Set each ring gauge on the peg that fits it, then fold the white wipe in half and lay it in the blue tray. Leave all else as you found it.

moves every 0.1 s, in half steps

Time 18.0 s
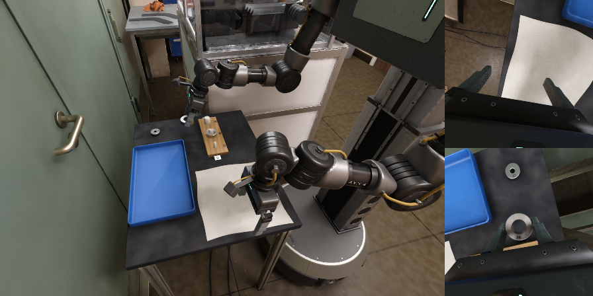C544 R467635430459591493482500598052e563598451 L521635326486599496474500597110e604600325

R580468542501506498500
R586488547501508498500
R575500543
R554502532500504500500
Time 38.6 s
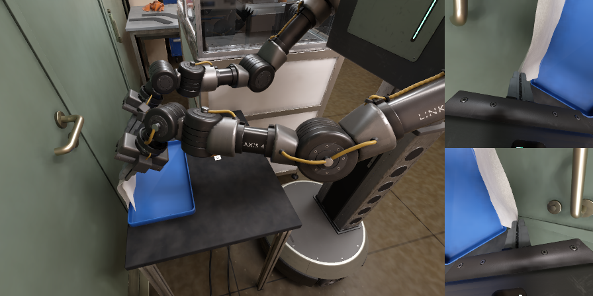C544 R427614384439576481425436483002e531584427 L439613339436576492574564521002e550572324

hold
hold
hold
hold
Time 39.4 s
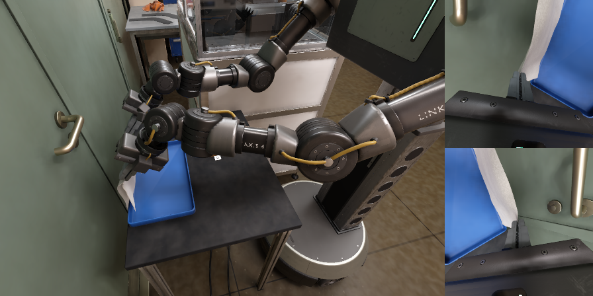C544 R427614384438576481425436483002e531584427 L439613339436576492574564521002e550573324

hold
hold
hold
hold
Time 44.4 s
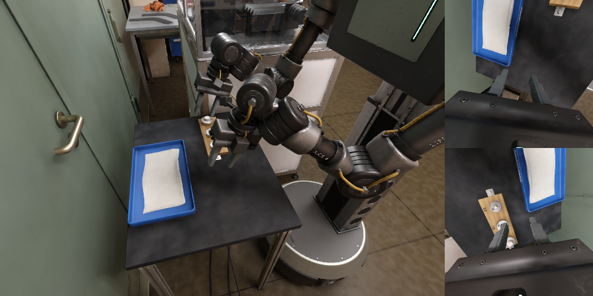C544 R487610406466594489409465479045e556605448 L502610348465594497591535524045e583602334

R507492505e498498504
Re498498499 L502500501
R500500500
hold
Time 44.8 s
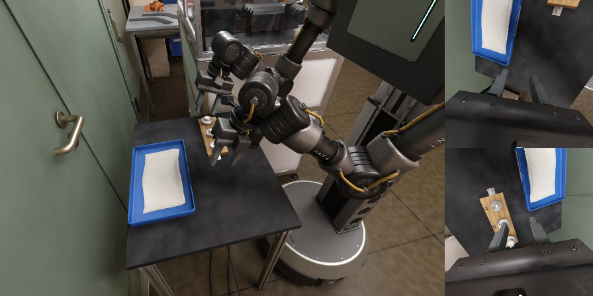C544 R488609406467594490409466479045e556604449 L503610348466594497591534524045e584602334

hold
hold
hold
hold
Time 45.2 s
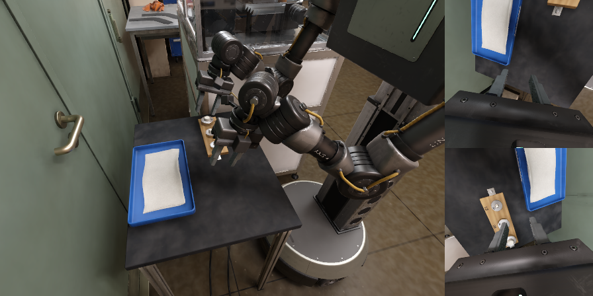C544 R488609406467594490409466479045e556604448 L503610348466594497591534524045e584602334

hold
hold
hold
hold
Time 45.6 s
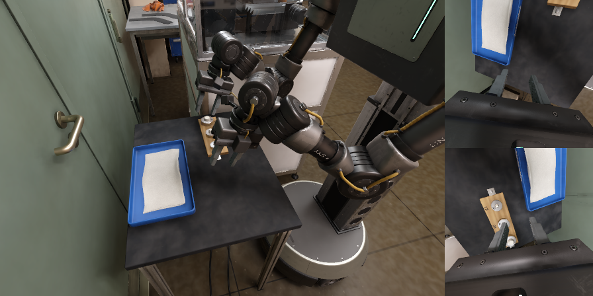C544 R488609406467594490409466479045e556604448 L503610348466594497591534524045e584602334

done
